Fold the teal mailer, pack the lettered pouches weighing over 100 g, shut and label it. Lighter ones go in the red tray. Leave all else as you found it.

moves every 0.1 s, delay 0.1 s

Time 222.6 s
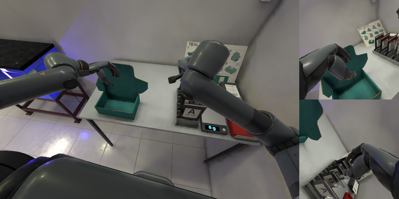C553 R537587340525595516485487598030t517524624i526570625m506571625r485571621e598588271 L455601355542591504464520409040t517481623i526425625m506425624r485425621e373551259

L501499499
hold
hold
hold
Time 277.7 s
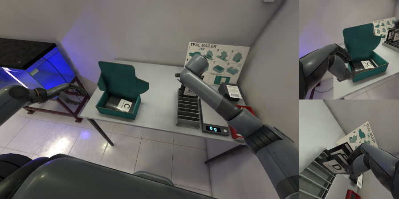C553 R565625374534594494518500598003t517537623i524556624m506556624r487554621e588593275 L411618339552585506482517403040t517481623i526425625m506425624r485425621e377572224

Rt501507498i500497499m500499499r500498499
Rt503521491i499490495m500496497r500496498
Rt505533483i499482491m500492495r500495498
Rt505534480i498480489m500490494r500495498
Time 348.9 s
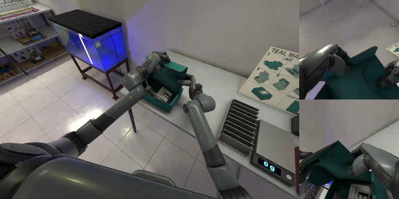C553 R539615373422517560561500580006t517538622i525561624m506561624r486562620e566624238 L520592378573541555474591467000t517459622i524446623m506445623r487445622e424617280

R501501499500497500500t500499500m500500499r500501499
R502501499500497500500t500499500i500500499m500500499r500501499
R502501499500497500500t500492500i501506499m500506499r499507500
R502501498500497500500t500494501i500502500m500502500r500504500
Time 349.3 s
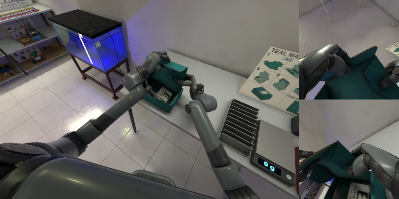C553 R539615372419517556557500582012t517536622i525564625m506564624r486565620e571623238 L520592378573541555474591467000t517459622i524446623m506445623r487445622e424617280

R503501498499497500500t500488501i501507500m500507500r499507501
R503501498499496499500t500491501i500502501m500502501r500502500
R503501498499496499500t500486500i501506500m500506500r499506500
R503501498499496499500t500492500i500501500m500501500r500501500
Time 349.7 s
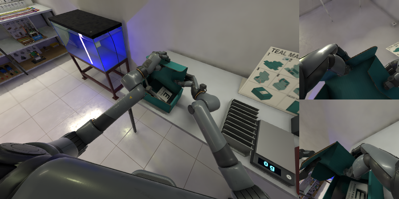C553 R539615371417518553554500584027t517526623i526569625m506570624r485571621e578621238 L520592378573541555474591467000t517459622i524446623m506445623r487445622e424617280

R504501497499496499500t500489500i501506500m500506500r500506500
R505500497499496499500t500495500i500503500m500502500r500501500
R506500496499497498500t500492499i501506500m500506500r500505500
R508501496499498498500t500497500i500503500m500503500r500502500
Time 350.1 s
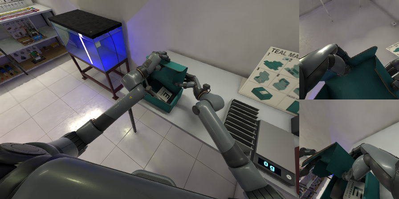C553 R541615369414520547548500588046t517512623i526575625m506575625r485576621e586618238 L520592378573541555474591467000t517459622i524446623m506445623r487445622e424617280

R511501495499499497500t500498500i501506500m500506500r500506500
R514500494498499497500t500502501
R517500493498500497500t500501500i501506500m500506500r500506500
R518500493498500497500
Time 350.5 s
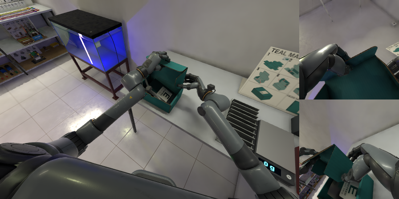C553 R545615366414524545546500589055t517509623i527580625m506581625r484581621e592615236 L520592378573541555474591467000t517459622i524446623m506445623r487445622e424617280

R513501496i500502500m500502500
R505501499
hold
hold
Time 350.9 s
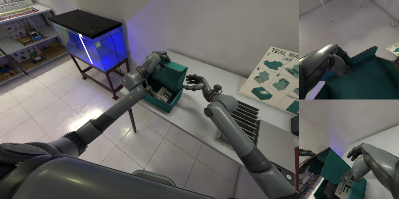C553 R550615364415527544546500589058t517509623i527584625m506584625r484584621e597612233 L520592378573541555474591467000t517459622i524446623m506445623r487445622e424617280

R517495490t500499500i500501500m500501500r500501500 Lt506474487i499518491m500505499r500505498
R532490479498501499500t500498500i500502500m500502500r500502500 L500507501497500502500t503488496i499508497m500502500r500502499
R529487479491501497500t500497500i500503500m500503500r500503500e528477481 L494499498492500506500t500501500i500499500m500500499r500499500
R514485485485501495500i500502500m500502500r500502500e522478494 L485489493487500509500m500500499
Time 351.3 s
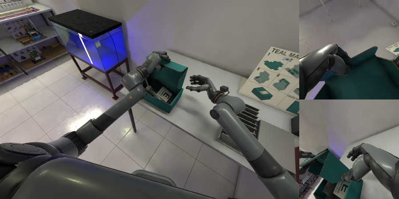C553 R556612359415528545547501588060t517509623i527585625m506585625r484585621e602608228 L520592378572542555473590466000t517460622i524446623m506445623r487444622e424616280

R505484488482502494500t500497500i500503500m500503500r500502500e518480503 L473481487489499507500t500500499i500499500m500499500r500499500
R501484488481502493500e517479507 L467475482494499504500
R499483487481502493500t500498500i500502500m500502500r500502500e516478513 L476475485496496505500t500501500i500498500m500497501r500497500
R499484489482502494500t500498500i500502500m500502500r500502500e514476518 L489476492496493509500t500504500i500496500m500496500r500495500
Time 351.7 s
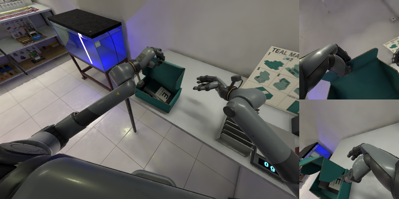C553 R560608353418543539549517585065t517506623i527588625m506588625r484588621e610599227 L512587373568555549466582455002t517462622i524444624m506444623r487443622e407606281

R500487495482500495500t500497500i500502500m500503500r500503500 L497478498495490512500t500512501i501489500m500489501r499488500
R499488501481498497500m500502500 L500479500494488513500t500506501i500495501m500495501r500495500
R498489505481496500500t500496500i500504500m500504500r500504500 L501480500494487513500t500508501i501493501m500492501r499493499
R497489508481495502500t500498500i500502500m500502500r500502500 L501481500494488513500m500496501r500497499
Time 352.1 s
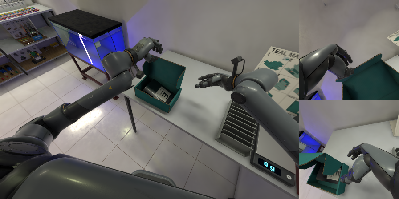C553 R559602349423559524553538576071t517503623i528590625m506591625r483591621e615590237 L506576370551569552460572443018t517470623i525436624m506435624r486434622e404599288

R495489512482494503500t500495500i500505500m500505500r500505500 L501483500494488514500t500507500i501493500m500493500r499494500
R494489517482494503500t500498500i500502500m500502500r500502500 L501487500493488514500t500503500i500498500m500499500r500499500
R492491521482494503500t500495500i501505500m500505500r500505500 L499491500493490512500t500505500i500495500m500496500r500496500
R490491524482494503500t500498500i500502500m500502500r500502500 L495496500491493509500i500498500m500498500r500498500
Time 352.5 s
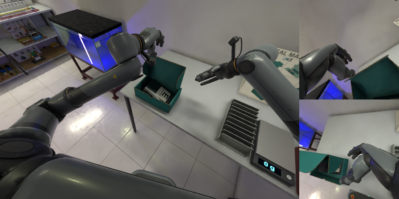C553 R558598353420560504546557568079t517499623i528594625m506595625r483595621e613582254 L506570370529580553459560432029t517476623i526430625m506430624r485430621e409590302

R488492526482494503500t500495500i501505500m500505500r500506500 L486502500488500503500t500505500i500495500m500495500r500495500
R488492526483494503500m500504500 L476508500486506498500t500503500i500498500m500498500r500498500
R492495517490497502500r500503500 L465516499485509495500t500504500i500496500m500496500r500496500
L458521497484510494500m500498500
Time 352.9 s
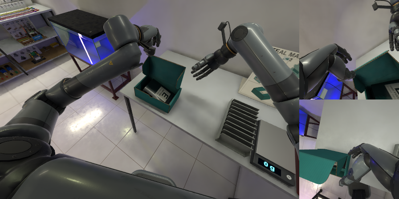C553 R553594363417552478535578551090t516494623i528600625m506600625r483601621e602574275 L500571370520590538457543421038t517480623i526426625m506426624r485426621e408585304

L454524495485509495500t500504500i500496500m500496500r500496500
R502500499500500500500 L454526495486508495500i500498500m500498500
L453529497487508495500t500503500i500497500m500497500r500497500
L456529498488507496500
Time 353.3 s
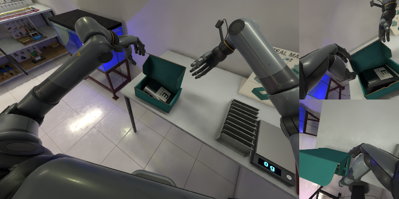C553 R553593365417551476535580549092t516493623i529601625m506601625r483601621e600573278 L482581368531594514448529419046t517484623i526422625m506422624r485422621e394587290

L472518498493504498500
L491506499
L501500499499500500500
hold
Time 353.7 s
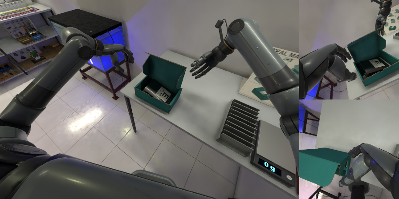C553 R553593365417551475535580549092t516493623i529601625m506601625r483601621e601572277 L470589366535594502444523420049t517486623i527420625m506420624r484420621e390587281

hold
hold
hold
R499499499 L500501500
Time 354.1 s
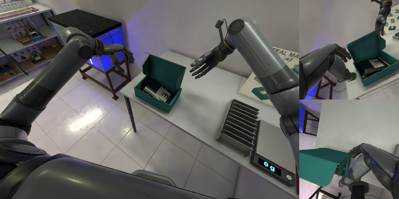C553 R553593365417551475535580549092t516493623i529601625m506601625r483601621e600572277 L470589366535594501444522420049t517486623i527420625m506420624r484420621e390587282

R499498498
hold
hold
R500500500
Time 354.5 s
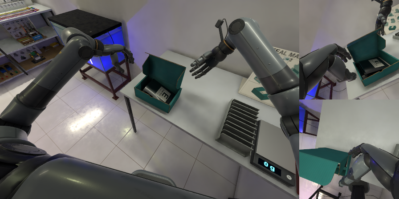C553 R552593365417551476535580549092t516493623i529601625m506601625r483601621e600573277 L470589366535594502444522420049t517486623i527420625m506420624r484420621e390587282

hold
R491500507500499500500
R473500521498497501500
R461501527498497501500t500502501i500499500r500497500
R458503523500499499500t500508502i500497501m500498500
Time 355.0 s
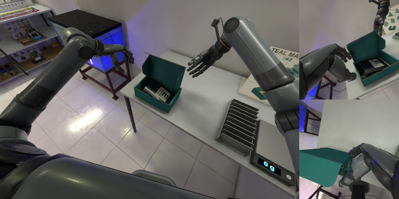C553 R550593367417550474534580549092t516493623i529601625m506601625r483601621e595571282 L470589366535594502444522420049t517486623i527420625m506420624r484420621e389588282

R468504513504500497500t500503500i500499500
R483502500509500494500t500503499i500497499m500495500r500496500 L501499499
R493502492512500492500i500498499m500495500r501494500
R496504490513501492500t500503500i500497500m500495500
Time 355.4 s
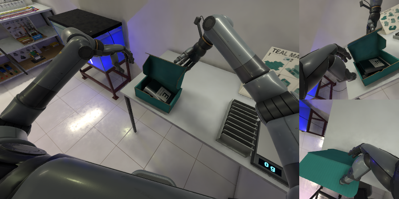C553 R535594375420555474535577553084t516497624i528598625m506599625r483597621e588570287 L470589366535594501444522420049t517486623i527420625m506420624r484420621e390587281

R494505490514501491500t500506500i500495500m500495500r500495500
R493505490515500490500m500495500
R493505490516500490500t500506500i500496500m500495500r500496500
R493506489516500490500t500505500i500496500m500496500e514507486
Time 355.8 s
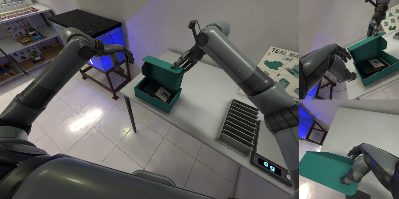C553 R532596371429569488545558567075t517501623i528592625m506592625r483591621e595575281 L470589366535594501444522420049t517486623i527420625m506420624r484420621e390588282

R493507489516500489500t500512501i500494501r500496500
R493508489516500489500t500518500i499491500m500496500r500496500
R493510489516500489500t500510500i500497500m500499500 L499498512497501501500t500502500i500498500m500498500r500498500
R493510489516500489500t499503500i500499500m500498500r500496500 L497493532491503501500
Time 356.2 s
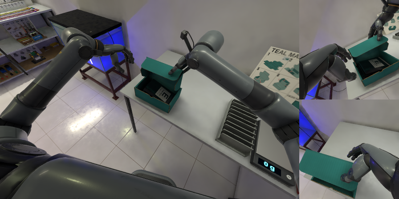C553 R530598367439579504552536577064t518507624i527587625m506588625r484587621e600578275 L470589367535594501444522420049t517486623i527420625m506420624r484420621e390588282

R492512489515500490500t499496500i500500499m500497500r500497500 L498491541488506502500t500503500i500497500m500497500r500497500
R493513490515500490500t498496500i500499500r500498500 L501494533488509503500
R493513489516500489500t499498500i500498500m500496500r500498500 L504498520491511504500t500502500r500498500
R492513487516500488500t499508500i500497500m500499500r500496500 L506501509495514505500
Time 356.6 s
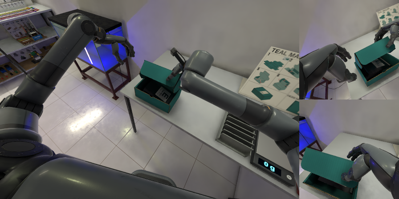C553 R526602362453585525555506583057t518510624i527583625m506584625r484583621e602583270 L469587379532593484437508423055t517489623i527418625m506417624r484417621e398580298

R492514487516500489500 L508505503497515506500t500501500i500499500m500499500r500499500
R493515489516500489500e499511492 L511510500497516506500
R494518490516500489500e498511493 L515514498497516506500t500501500i500499500m500498500r500499500
R494519491516500489500e496513494 L520518494497516506500i500499500m500499500
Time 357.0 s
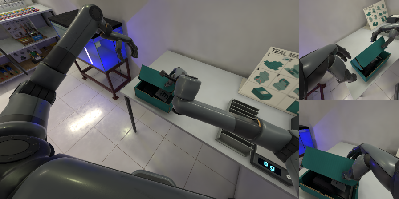C553 R523607357466583545554477581050t518515624i527581625m506583625r484580621e601588268 L472589382519594472421498439057t517490623i527417625m506417624r484416621e407576308

R494521491516500489500e494514494 L525523488497516506500t500502500i500499500m500499500r500499500
R494520491517500489500t499505499i500496500m500497500r500499500e493513495 L530526482497515506500i500499500r500499500
R495517493513500491500 L525521484498511504500
R498510497m500497500r500499500 L513511492499505502500
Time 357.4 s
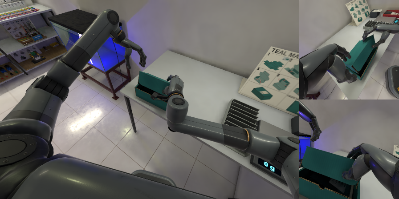C553 R520613353479573564548450572048t518517624i527580625m506583625r484581621e599593265 L482598376503593464410488459059t517491623i527416625m506415624r484415621e415577312

R501504501502501499500t499502500r500499500
Rt499501500i500501500 L499500500500500500500
Rt499500500i500502500m500501500
Rt499499500r500499500 L505505494
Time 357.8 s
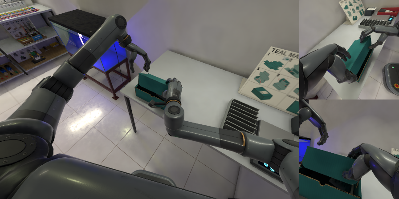C553 R520615352481570569546444569045t518518623i526577625m506580625r484582621e599594264 L485601374500593463408486464060t517492623i527416625m506415624r484415621e417578313

Ri500502500 L513513482500499500500
R502503502501500499500t499499500 L513515478500498500500
R504504502503499497500t499499500m500499500 L505511486
R505507501504499497500t499497500r500498500 L500508494
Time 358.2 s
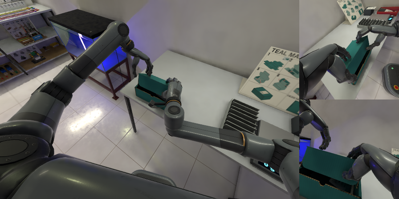C553 R520615352481570569546444569047t518517623i527579625m506581625r484582621e599594264 L489605368500593464409485462060t517492623i527416625m506415624r484415621e415581310

R502509499504499497500 L498507497
R500509498503500497500t499497500i500501500m500501500r500499500 L497507497
R498509497503501498500m500501500r500499500 L497506496
R498508497t499498500i500502500m500502500 L498506496
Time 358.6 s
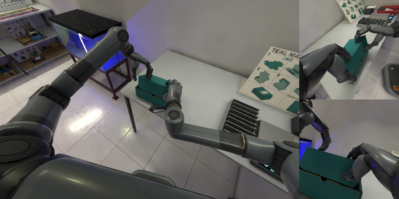C553 R520617351483567572542439567051t517513623i527580625m506580625r484582621e599595263 L488608366500593464409486462060t517492623i527415625m506415624r484415621e413583308

R499507498501500499500m500501500 L498507497
R499506498501500499500t500498500i500502500m500501500r500499500 L498507497
R499505498501500499500t500499500m500501500 L498507497
R499503498t500497500i500504500m500503500r500501499 L497511495
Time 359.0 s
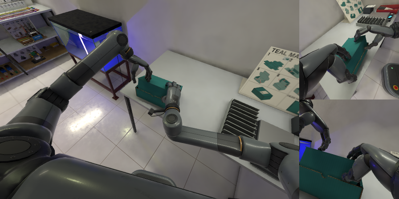C553 R520620350484565574541436565055t517511623i527582625m506582625r484584621e598597262 L487611364501593464409486462060t517492623i527415625m506415624r484415621e411584306

R500500498m500503500 L495519492m500500501
R501494499499500501500t500496500i500505500m500505500r500504500 L496519493
R503490498e505494501 L497513495
R505485495496501502500t500499500i500501500m500501500r500501500e507492500 L499506497
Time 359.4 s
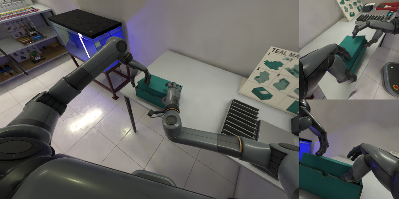C553 R519621349485565574541436565060t517508623i527585625m506585625r484585620e598597262 L486616362501593464409486462061t517492623i527415625m506414624r484415621e409587303

R510481492490502504500i500499500e510491497
R515475487485503505500t500504500r500498500e515488494
R521469481484503505500t501508500i500497500m500498500e520484490
R518473483487502504500t500503500i500499500m500499500e517485491
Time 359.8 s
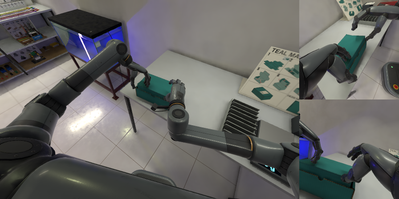C553 R524612346483574565546447572063t517507623i527587625m506587625r484586621e603592261 L485618361501593464409486462060t517492623i527415625m506415625r484414621e409588303

R509486491t500498500i500499500m500498500
Rm500499500 Lr500501500
hold
R499500501500500500500
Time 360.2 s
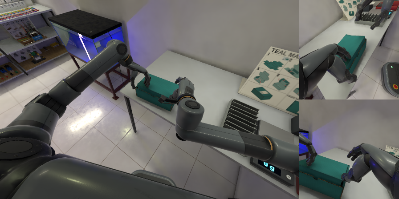C553 R528605341481580557549458576060t517509623i527585625m506585625r484585621e607589258 L485618361501593464409486462060t517492623i527415625m506415625r484415621e409588303

R500500500
L500501500
L499503500
L499504500
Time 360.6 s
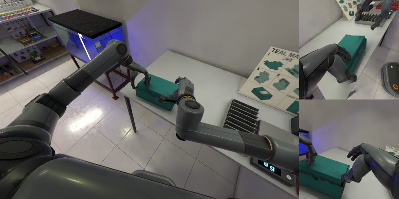C553 R528606341481580557549458576060t517508623i527585625m506585625r484585621e607589258 L485618361501593464409486462060t517492623i527415625m506415625r484415621e409588303

L499504500
L500503499r500500501
L500503499
L500503499
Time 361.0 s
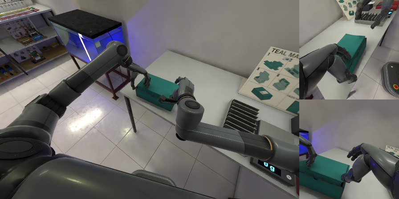C553 R528606341481580557549458576060t517508623i527585625m506585625r484585621e607589258 L485620361501593464409486462060t517492623i527415625m506415625r484415621e409588302

hold
L499503499
hold
L500504500
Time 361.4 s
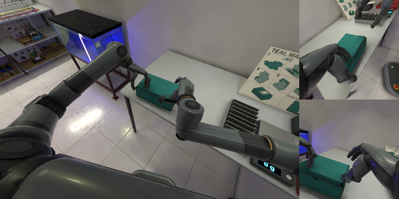C553 R528606341481580557549458576060t517508623i527585625m506585625r484585621e607589258 L485620361501593464409486462060t517492623i527415625m506415625r484415621e409588302

L500504500
Lr500499500
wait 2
L499503500r500499500
L499504500
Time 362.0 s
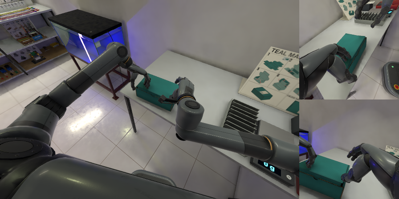C553 R528606341481580557549458576060t517508623i527585625m506585625r484585621e607589258 L485621361501593464409486462060t517492623i527415625m506415625r484416621e409589302

L499505500r500498500
L499505500
L499505500
L499505500
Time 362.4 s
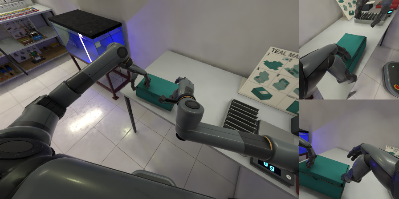C553 R528605341481580557549457576060t517508623i527585625m506585625r484585621e607589259 L485621361501594465408487462060t517492623i527415625m506415625r484416621e409589302

L499505500
L499506500
hold
Lr500497501
L499506500
hold
Lr500496501
L499506500
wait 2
L499507500r500495501
L499509500
L499510500
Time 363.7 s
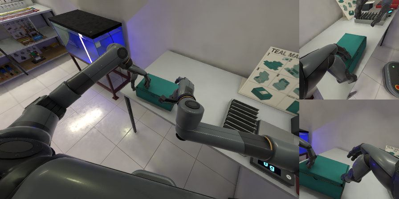C553 R528605341481580557549457576060t517508623i527585625m506585625r484585621e607589259 L485622361501594465408487462060t517492623i527415625m506415625r484416621e409589302

L499511500
hold
L499511500r499494502
Lr499493502
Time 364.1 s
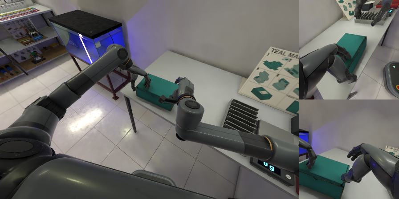C553 R528605341481580557549457576060t517508623i527585625m506585625r484585621e607589259 L485622362502594466408488462060t517492623i527415625m506415625r484417620e408590302

L498512500
Lr499491502
hold
hold
Lr499490501
